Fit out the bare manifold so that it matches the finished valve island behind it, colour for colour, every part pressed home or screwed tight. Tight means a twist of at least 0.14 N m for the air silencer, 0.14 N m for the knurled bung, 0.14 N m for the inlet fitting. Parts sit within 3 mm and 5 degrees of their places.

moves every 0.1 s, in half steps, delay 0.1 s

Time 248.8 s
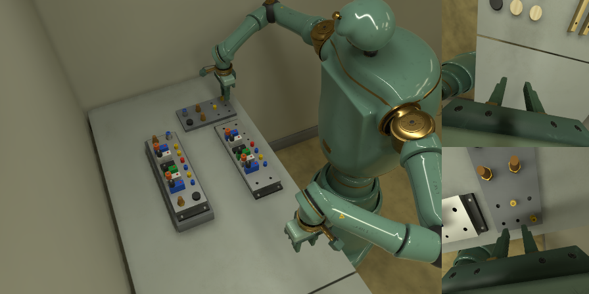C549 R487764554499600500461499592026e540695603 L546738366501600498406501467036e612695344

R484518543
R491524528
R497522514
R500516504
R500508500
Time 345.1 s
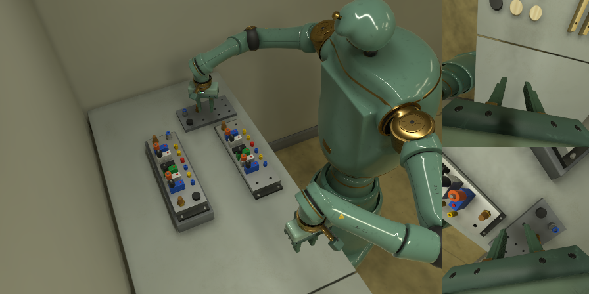C549 R469757523499600499400499503036e519710577 L546738366501600498406501467036e612695344

R486500511502462500500
R486500511500462500500
R486500511500462500500
R484500511500462502500
R484500511500462502500
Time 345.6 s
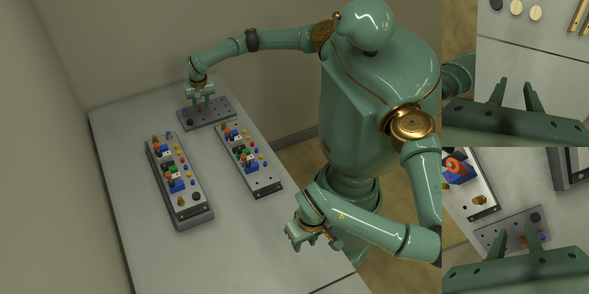C549 R465757526499600499404499472036e518711575 L546737366501600498406501467036e612695344

R484500511500462500500
R484500509500462500500
R484500509500460500500
R484500509500460502500
R484500511500462502500
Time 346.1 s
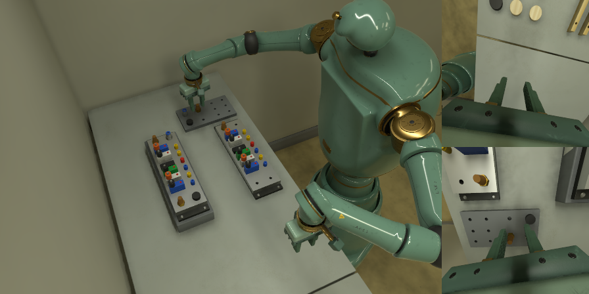C549 R460758529499600498422499437036e517713573 L546738366501600498406501467036e612695344

R484500511500462500500
R486500509500462500500
R486500509500462502500
R486500511500462502500
R484500511500462500500
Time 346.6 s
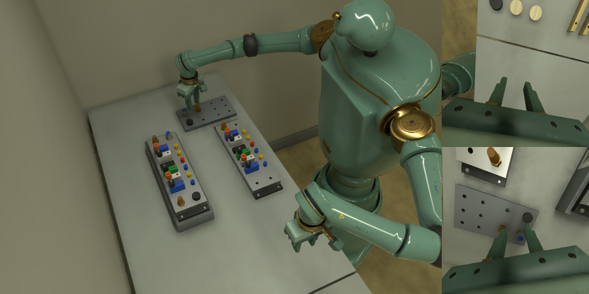C549 R456758531500600498449498414036e517714571 L546738366501600498406501467036e612695344

R484502509502462500500
R484502509502462502500
R486502511500462502500
R486504511500460500500
R486504511500460500500
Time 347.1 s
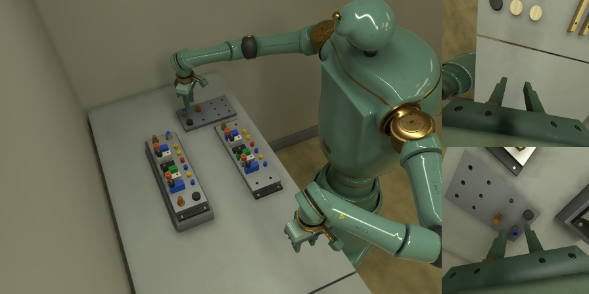C549 R452759534500600499481499402036e515714568 L546737366501600498406501467036e612695344

R484504509500462500500
R484502511500462502500
R484504509500462502500
R486508511500462500500
R488510509500462500500
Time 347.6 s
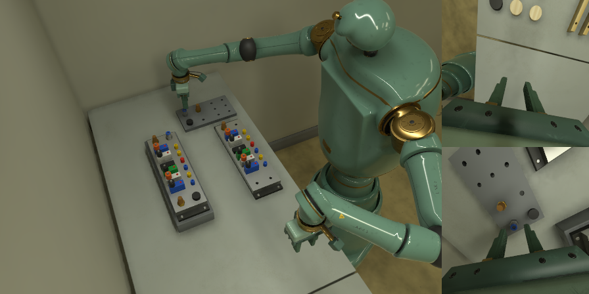C549 R448760537501600499517498401036e514715564 L546737366501600498406501467036e612695344

R490512508500462502500
R494516504500470502500
R498522504500480500500
R500522502500488500500
R500516500
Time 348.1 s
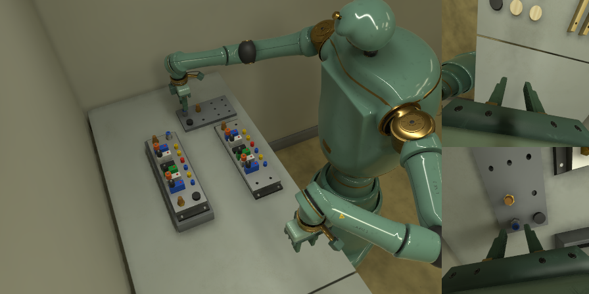C549 R447765539501600499539498408036e514716563 L546738366501600498406501467036e612695344

hold
R500502500
hold
hold
R502502500
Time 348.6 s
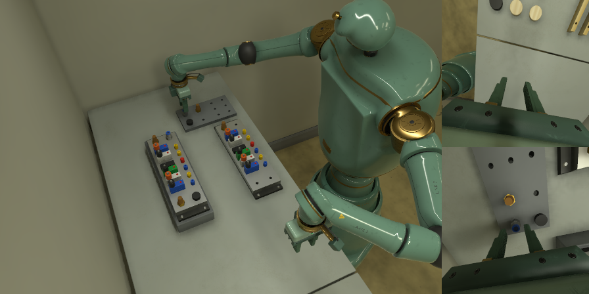C549 R446767539501600499540498408036e514717562 L546738366501600498406501467036e612695344

R502508500
R502514498
R500518498
R500520500
R500520500
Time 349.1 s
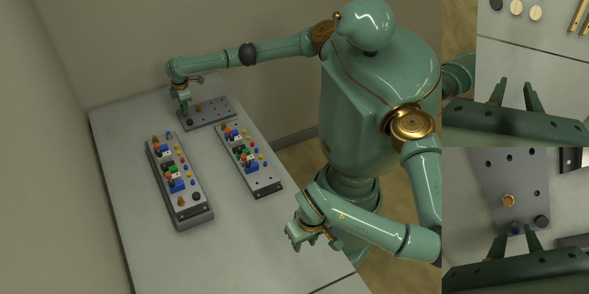C549 R447770538501600499540498408036e514718561 L546738366501600498406501467036e612695344

R500518500
R500518500
R500516500
R500514500
R500508500
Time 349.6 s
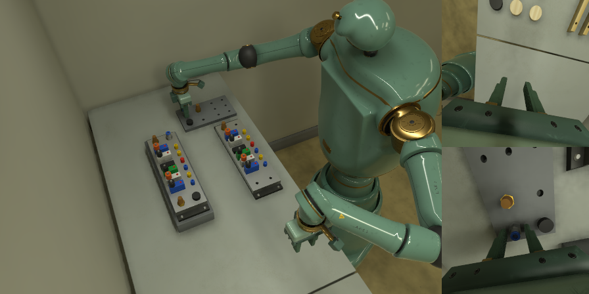C549 R446775538501600499540498408036e515719560 L546738366501600498406501467036e612695344

hold
hold
R500498500500500500464
hold
hold
hold
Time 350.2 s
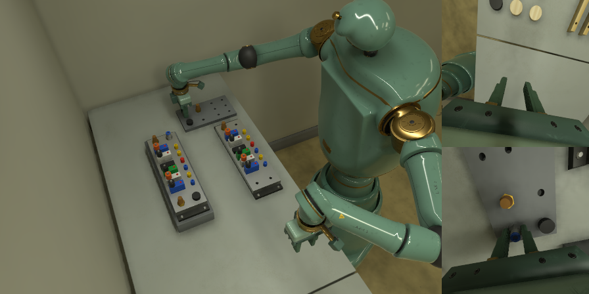C549 R446776538501600499540498408025e515720560 L546738366501600498406501467036e612695344

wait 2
R502492500
R502484500
R502474502
R500464500
R500450500
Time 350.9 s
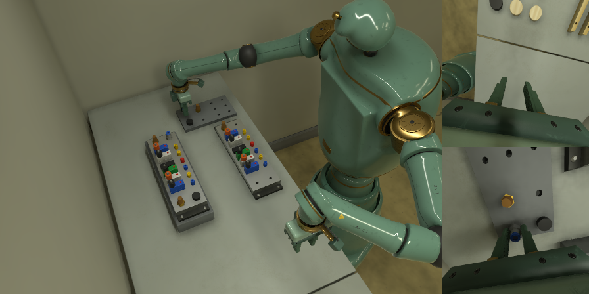C549 R446772538501600499540498408025e515719561 L546738366501600498406501467036e612695344

R502440500500498500500
R516436497502488500500
R532438489500474500500
R553454482500466498500
R567474475500462498500
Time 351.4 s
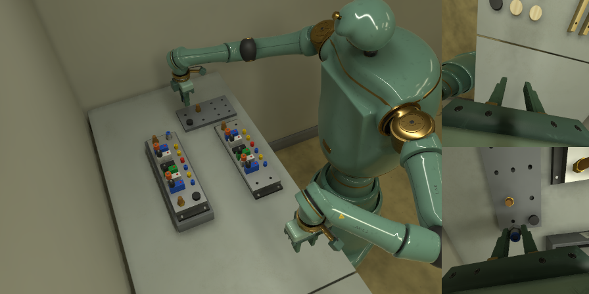C549 R452756536500600499553499415025e516715568 L546738366501600498406501467036e612695344

R577490471500460498500
R579498471500460498500
R579502471500462496500e525514531
R581502469500462496500
R579502469498460498500
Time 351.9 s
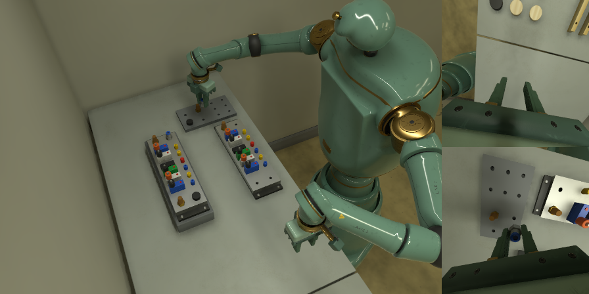C549 R472755529500600500579500439025e522718577 L546738366501600498406501467036e612695344

R579500471500460498500
R579502473500460498500
R579504475500460498500
R579510473498462498500
R575518475500462496500
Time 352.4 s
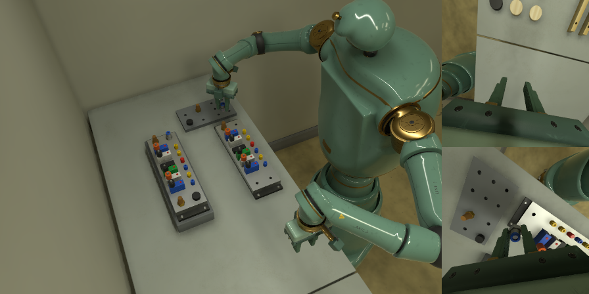C549 R492755522500600500595500470025e527719582 L546738366501600498406501467036e612695344

R557534478500466498500
R537544484500472498500
R518546491e522540491
R508538496e520536491
R504526500e514524495
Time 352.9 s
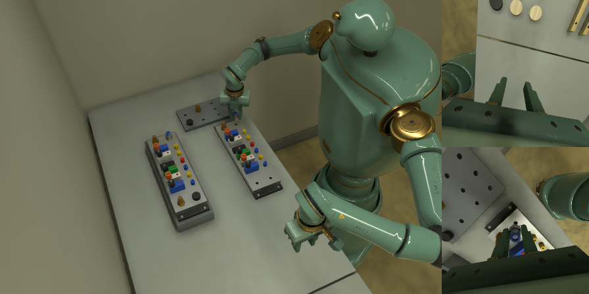C549 R500765519501600500599499489025e531727581 L546737366501600498406501467036e612695344

R502516500e508512498
R500508500e504504500
hold
R500500502500498500500
R500498500
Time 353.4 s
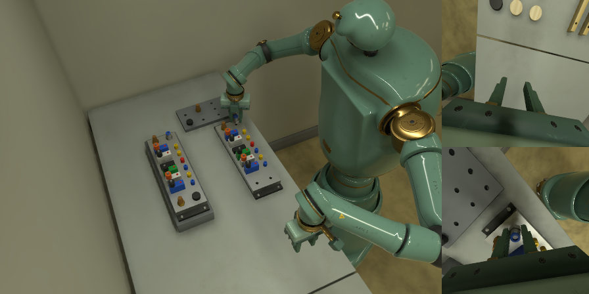C549 R500768519501600500599499489025e533729581 L546738366501600498406501467036e612695344

hold
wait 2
R500500500
R500502500
hold
hold
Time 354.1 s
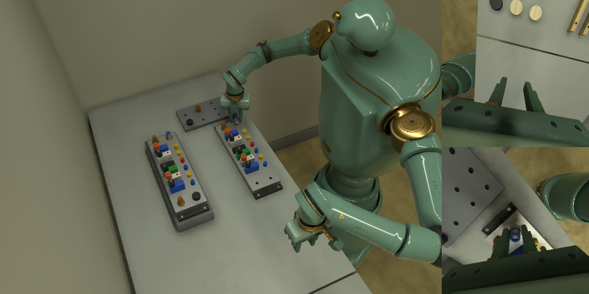C549 R500768519501600500599499489025e533729581 L546738366501600498406501467036e612695344

R500500500
R500502500
R502504500
R502504500
R500502500
R500502500
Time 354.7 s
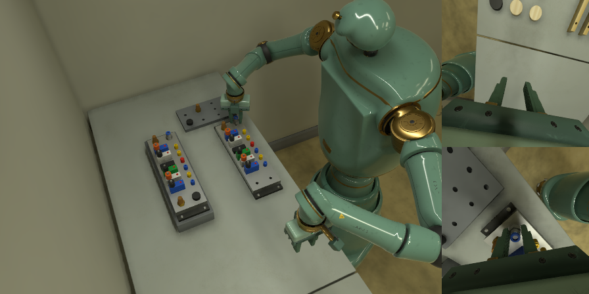C549 R500769519501600500599499489025e533730581 L546738366501600498406501467036e612695344

R500504500
R502504498
R502504498
hold
R502504500
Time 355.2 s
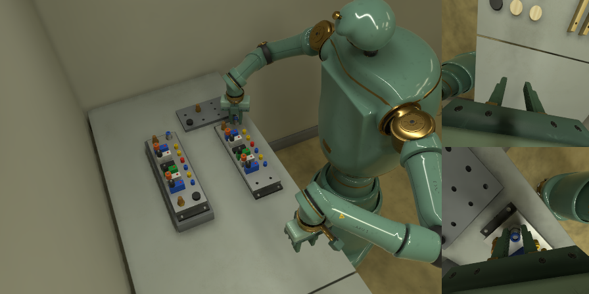C549 R500770519501600501599499489025e533730580 L546737366501600498406501467036e612695344

R502506500
hold
hold
hold
R502500498500516500500
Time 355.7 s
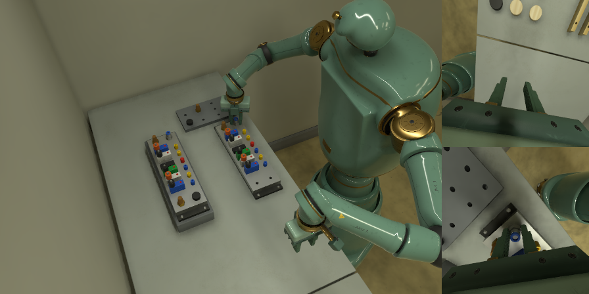C549 R500771519501600501599499489025e534731580 L546737366501600498406501467036e612695344

R502500500500536500500
R500500500500556500500
R500500500500572500500
R500500500500588500500e496492506
R500500500500596500500
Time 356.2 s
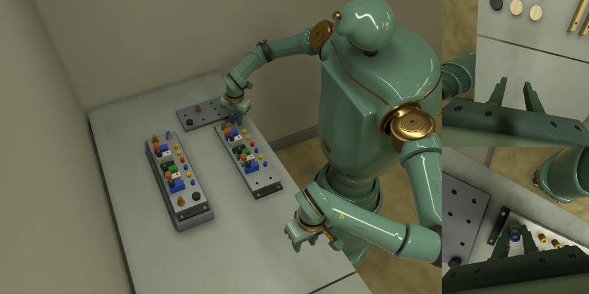C549 R500771519501600500585499447025e533729581 L546737366501600498406501467036e612695344

R500500500500598500500
R500498500500598500500
R500500500500600500500
R500500500500600500500e498492504
R500500500500600500500
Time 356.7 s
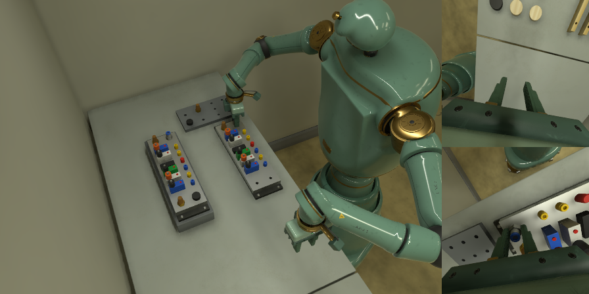C549 R500771518501600499512499401025e531725583 L546737366501600498406501467036e612695344

R500500500500600500500
R500500500500600500500
R500500500500600500500
R500498500500600500500
R502498500500600500500e498494502
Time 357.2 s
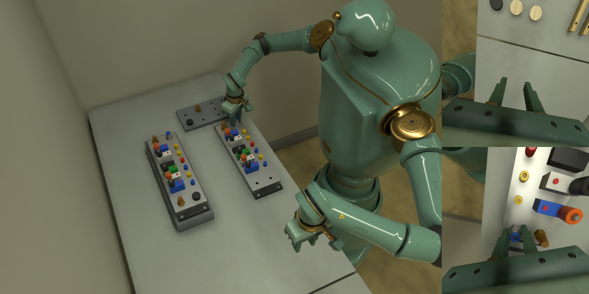C549 R500771518500600499423499437025e530721584 L546737366501600498406501467036e612695344

R502498500500600500500
R502498500500600500500
R502498500500600500500
R502498500500600500500
R502500498500600500500
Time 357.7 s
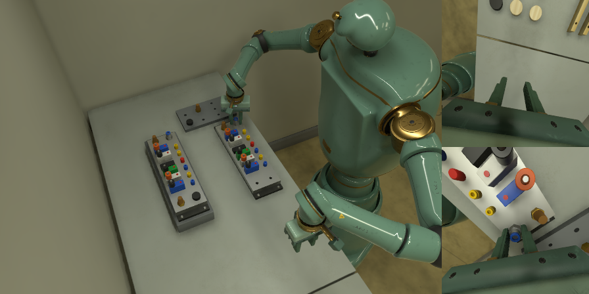C549 R499771518499600500402499522025e529718585 L546737366501600498406501467036e612695344

R502500498500600500500
R502500498500600500500
R502500500500600500500e500498500
R502500498500600500500
R502500498500600500500
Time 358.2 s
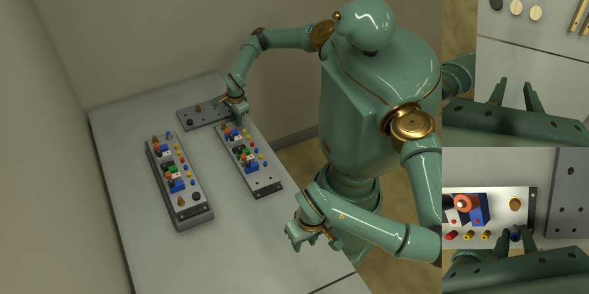C549 R499771519499600501457499590025e528717585 L546737366501600498406501467036e612695344

R500500498500600500500
R500500498500600500500
R500500500500600500500
R500498500500600500500
R500500500500592500500
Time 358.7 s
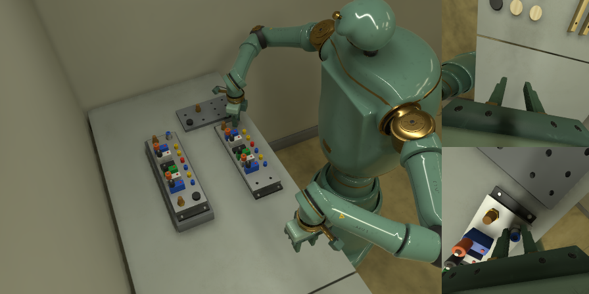C549 R499771519500600502536499593025e527714585 L546738366501600498406501467036e612695344

R500500498500582500500
R500500498500564500500
R500500498500546500500
R500500498500526500500
hold
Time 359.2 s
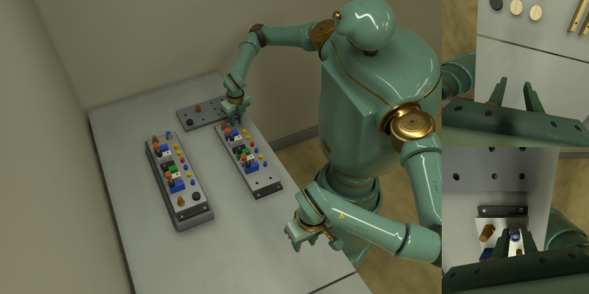C549 R500771519501600501582499557025e526713585 L546737366501600498406501467036e612695344

hold
R502500500500498500515
R500500500500498500509
hold
R500498500
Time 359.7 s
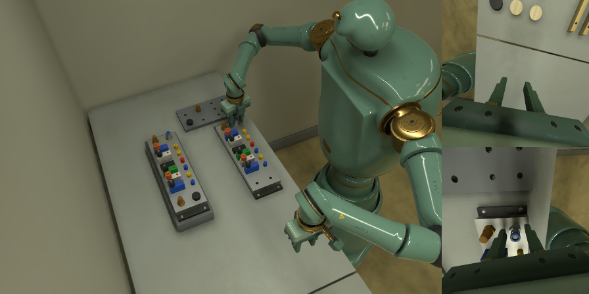C549 R500771519501600501583499556033e526713586 L546738366501600498406501467036e612695344

hold
hold
hold
R500498500500484500500
R500498500500466500500e504510500
R500500500500444500500
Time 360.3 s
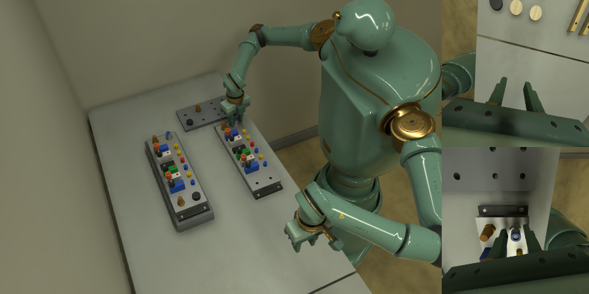C549 R500771519501600501576499565034e526713585 L546738366501600498406501467036e612695344

R502500500500428500500
R502498502500414500500
R502498502500406500500
R500500500500400500500
R502500500500398500500
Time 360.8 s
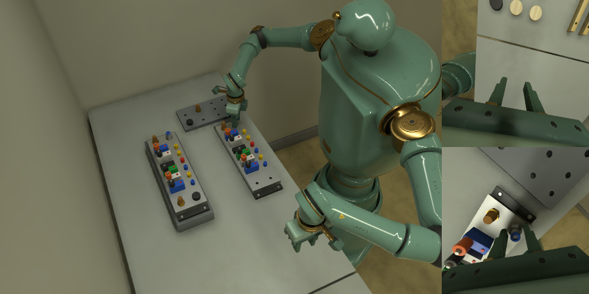C549 R499771519499600501509499600034e527715585 L546737366501600498406501467036e612695344

R502500500500400500500
R500498502500400500500
R500498500500400500500
R502500500500400500500e506516498
R502500500500400500500
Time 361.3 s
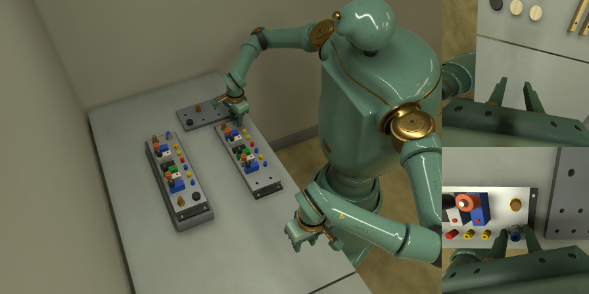C549 R499771518499600500427499568034e528717585 L546738366501600498406501467036e612695344

R500500500500400500500
R498498500500400502500
R498498500500400502500
R500500500500400500500
R500500500500400500500
